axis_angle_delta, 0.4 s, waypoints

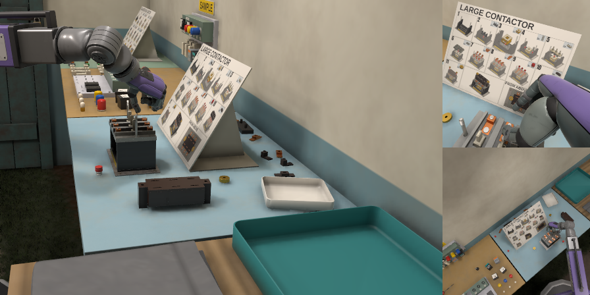R 654 12 145, -16 40 -90, 92 40 1, 12, tips 15 23 123, 15 66 123, 7 33 80, -8 31 74, -18 31 66. Base. Camera 928 -1185 479, -6 94 -34, 99 8 5

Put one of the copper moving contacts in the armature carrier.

position: 3.0 6.6 5.1; rotation: -0.86 -0.34 0.38 10.4; gripper: 0.9; thumb: 0.0 0.4 -0.1; index: 0.0 0.0 0.0; middle: -0.1 0.2 0.4; ring: 0.0 0.1 0.3; little: 0.0 0.1 0.3
base: 0.0 0.1 0.0
